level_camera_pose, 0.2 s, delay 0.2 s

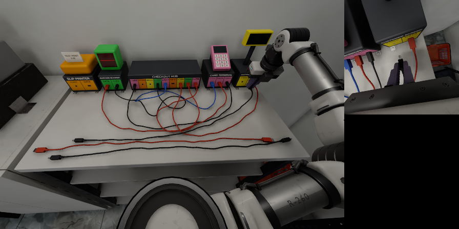R 366 363 502, 1 95 30, 100 0 -4, 11. Base. Head 0 49. Camera 430, 0 75 66, 100 0 0
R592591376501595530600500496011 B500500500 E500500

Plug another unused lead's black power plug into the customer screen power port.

R590594381499595530600500504000 E500499
